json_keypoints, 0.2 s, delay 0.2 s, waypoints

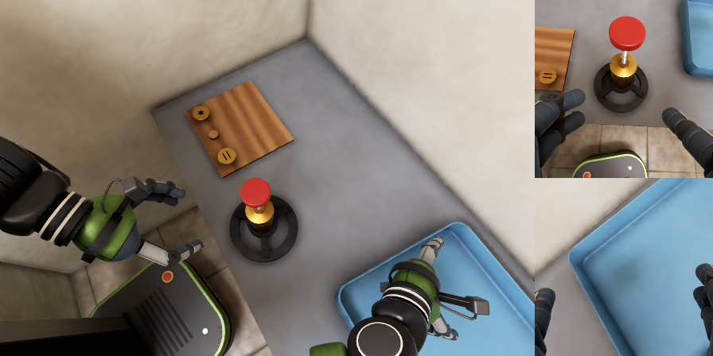R 655 -432 972, 57 -36 -74, -69 -69 -21, 126, tips 0 -75 146, 12 74 147, -12 74 147. L 396 -84 1081, 60 -14 -79, -22 -98 0, 72, tips 0 45 145, 12 -44 146, -12 -44 146. Base. Camera 428 -285 1522, 24 34 -91, 75 -66 -5
{"right": {"points": [586.3, -389.1, 1060.7, 705.8, -381.5, 987.2, 604.5, -482.3, 957.2], "thumb": [0.0, -74.9, 145.6], "index": [11.5, 73.6, 146.7], "middle": [-11.5, 73.6, 146.7]}, "left": {"points": [324.2, -67.4, 1175.4, 386.2, -128.6, 1080.9, 406.5, -39.3, 1080.8], "thumb": [0.0, 45.0, 145.4], "index": [11.5, -43.6, 146.5], "middle": [-11.5, -43.9, 146.2]}, "base": [0.0, 0.0, 0.000]}

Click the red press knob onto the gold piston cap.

{"done": true}
